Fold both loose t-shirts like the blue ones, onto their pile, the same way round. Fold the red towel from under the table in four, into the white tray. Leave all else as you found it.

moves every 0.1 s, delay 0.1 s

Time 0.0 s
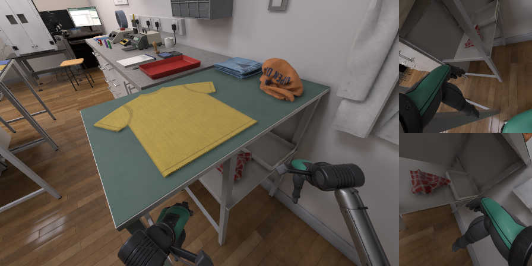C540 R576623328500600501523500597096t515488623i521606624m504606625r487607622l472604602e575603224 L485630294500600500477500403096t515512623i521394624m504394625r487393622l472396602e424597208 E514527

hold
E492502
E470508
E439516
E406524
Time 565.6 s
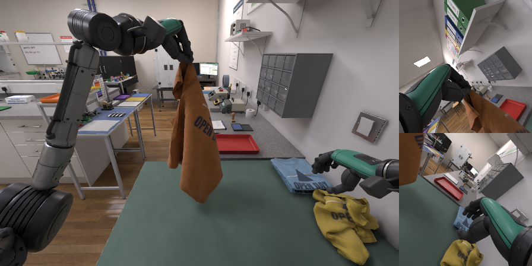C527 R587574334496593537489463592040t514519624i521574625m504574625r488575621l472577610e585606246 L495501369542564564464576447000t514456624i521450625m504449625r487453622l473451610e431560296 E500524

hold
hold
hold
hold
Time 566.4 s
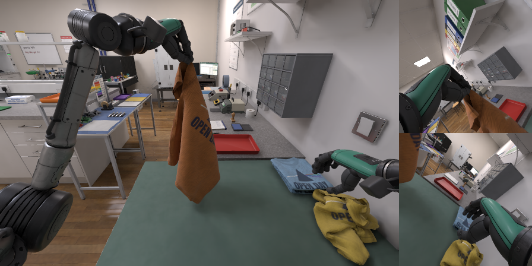C527 R587574334496593537489463592040t514519624i521574625m504574625r488575621l472577610e585606246 L495501369542564564464576447000t514456624i521450625m504449625r487453622l473451610e431560296 E500524

hold
hold
hold
hold
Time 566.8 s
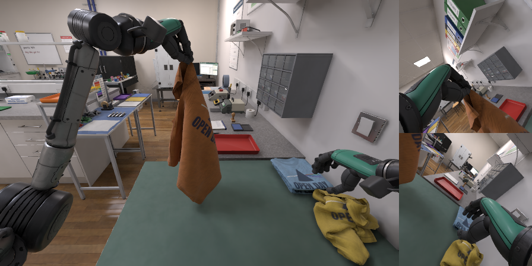C527 R587574334496593537489463592040t514519624i521574625m504574625r488575621l472577610e585606246 L495501369542564564464576447000t514456624i521450625m504449625r487453622l473451610e431560296 E500524

hold
hold
hold
hold
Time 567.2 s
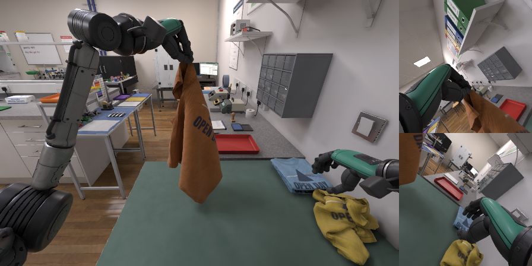C527 R587574334496593537489463592040t514519624i521574625m504574625r488575621l472577610e585606246 L495501369542564564464576447000t514456624i521450625m504449625r487453622l473451610e431560296 E500524

hold
hold
hold
hold
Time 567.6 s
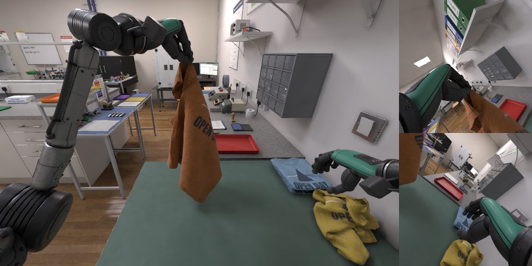C527 R587574334496593537489463592040t514519624i521574625m504574625r488575621l472577610e585606246 L495501369542564564464576447000t514456624i521450625m504449625r487453622l473451610e431560296 E500524

hold
hold
hold
hold
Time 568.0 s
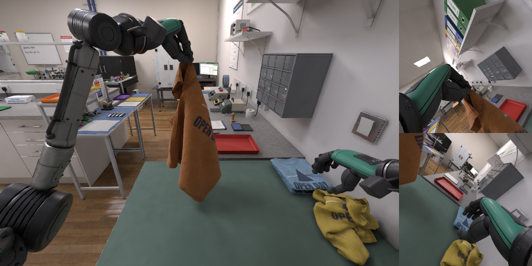C527 R587574334496593537489463592040t514519624i521574625m504574625r488575621l472577610e585606246 L495501369542564564464576447000t514456624i521450625m504449625r487453622l473451610e431560296 E500524

hold
hold
hold
hold
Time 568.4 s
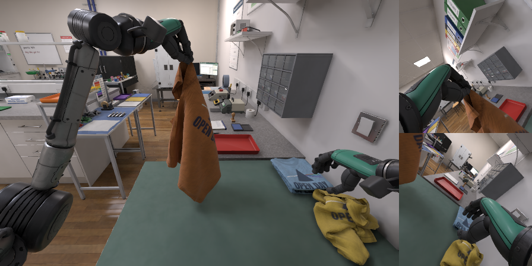C527 R587574334496593537489463592040t514519624i521574625m504574625r488575621l472577610e585606246 L495501369542564564464576447000t514456624i521450625m504449625r487453622l473451610e431560296 E500524

hold
hold
hold
hold
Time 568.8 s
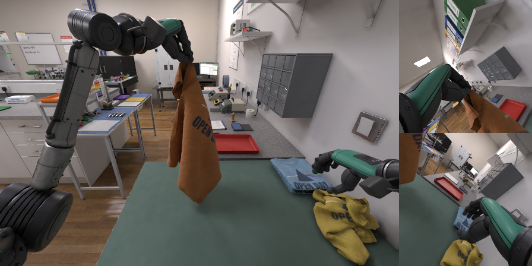C527 R587574334496593537489463592040t514519624i521574625m504574625r488575621l472577610e585606246 L495501369542564564464576447000t514456624i521450625m504449625r487453622l473451610e431560296 E500524

hold
hold
hold
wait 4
R498499503501496501500 L502499496500505500500
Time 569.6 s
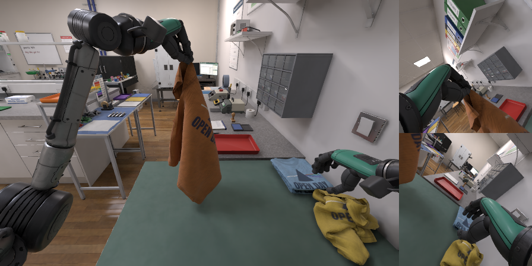C527 R587574334496593537489463592040t514519624i521574625m504574625r488575621l472577610e585606246 L495501369542564564464576447000t514456624i521450625m504449625r487453622l473451610e431560296 E500524

R495499506502492501500 L504500493500511500500
R494500508502491501500 L505500492499513500500
R495500508502491501500 L505500493499513500500
R495500508502491501500 L506500492500513501500
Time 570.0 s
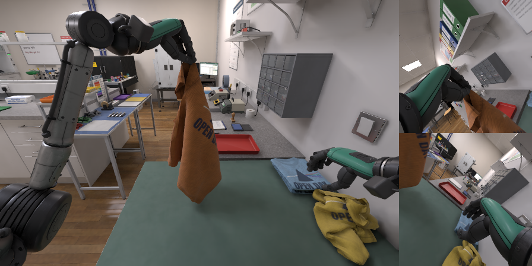C527 R585574337490592539478460589040t514519624i521574625m504574625r488575621l472577610e586605248 L497502365553565555455576453000t514456624i521450625m504449625r487453622l473451610e431560296 E500524

R495500507502492501500 L506500492500513501500
R495500507502492501500 L506499492499513500500
R495500508502491500500 L505500492499513500500
R494500508502491500500 L505500492500513500500
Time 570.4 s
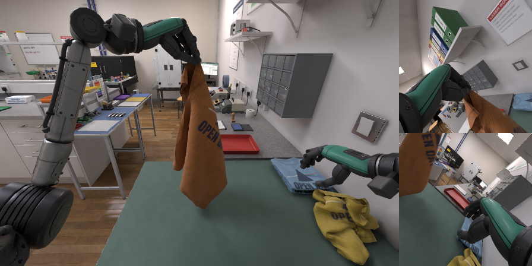C527 R583574340485590540469457585040t514519624i521574625m504574625r488575621l472577610e586605249 L500502362561566545447575461000t514456624i521450625m504449625r487453622l473451610e431560296 E500524

R494500508502491501500 L506500493500514501500
R495499508502491501500 L506500493499514501500
R495500508502492501500 L506499492499513500500
R495500507502492501500 L506499492500513500500e503494502
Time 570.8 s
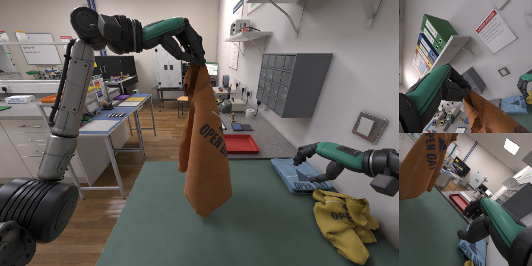C527 R580574344478589540457454578040t514519624i521574625m504574625r488575621l472577610e587603253 L503502358569566529439575474000t514456624i521450625m504449626r487453622l473451610e435557298 E500524

R495500507502491501500 L506500492500513501500e499491502
R495500505502491501500 L506500492499512501500e501491502
R494500503502491502500 L507500491500512502500e501489502
R494500501502491503500 L507500490500513502500e500488502
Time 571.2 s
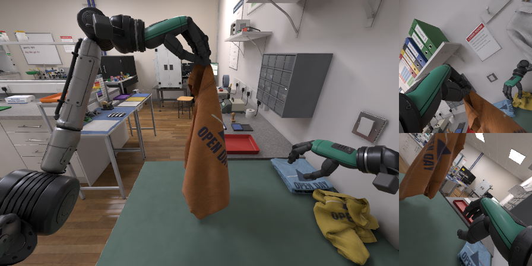C527 R577574346471587539448451570040t514519624i521574625m504574625r488575621l472577610e587601256 L506502353572568516434574486000t514456623i521450625m503448626r487453622l473451610e435553299 E500524

R494500501502491503500 L507500489500513502500e502488503
R494500501502491502500 L508500490500512502500e504488503
R494500502502491502500 L508500490500512502500e502487502
R495500502502491503500 L507499490500512502500e502485502
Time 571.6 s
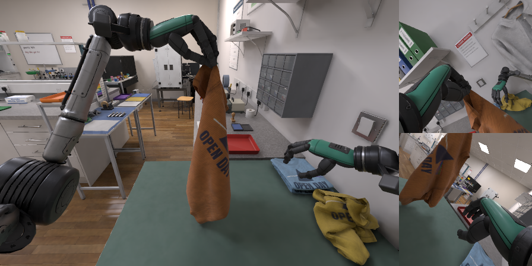C527 R574574347463585537440447561040t514519624i521574625m504574625r488575621l472577610e587600258 L510502348572570502430572499000t514456623i521450625m503448626r487453622l473451610e436548300 E500524

R495500501503491503500 L507500490500512502500e504486502
R494499501503491503500 L508500490500513502500e508486502
R494500501502491502500 L508500490500513502500
R494500502502491502500 L508500490500512502500
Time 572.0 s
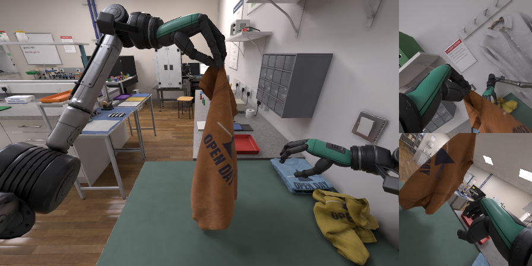C527 R572574347455582535436443551040t514519624i521574625m504574625r488575621l472577610e586600260 L513502344569572490429570511000t514456623i521450625m503448626r487453622l473451610e438543301 E500524

R495500502502491503500 L508500490500512502500
R494500502502491503500 L508499490500512502500
R494500501502491502500 L507499490500512502500
L504500494500507502500
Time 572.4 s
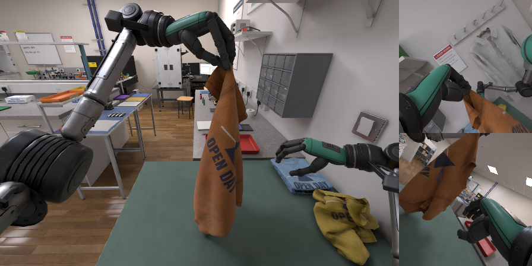C527 R569574348447579531431439540040t514519624i521574625m504574625r488575621l472577610e586598264 L516502340564574478430568524000t513456623i521451625m503448626r487453622l473451610e444538301 E500524

hold
R500499500
hold
L500499499
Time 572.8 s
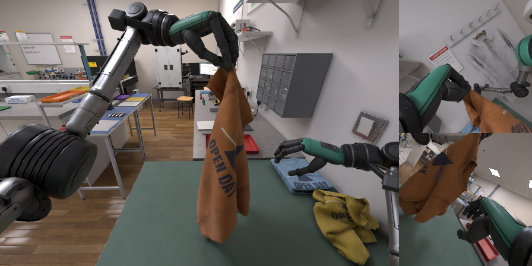C527 R568574348446579530431439538040t514519624i521574625m504574625r488575621l472577610e586597265 L517503338562574475431567527000t513456623i521451625m503448626r487453622l473451610e447536301 E500524

hold
hold
hold
hold
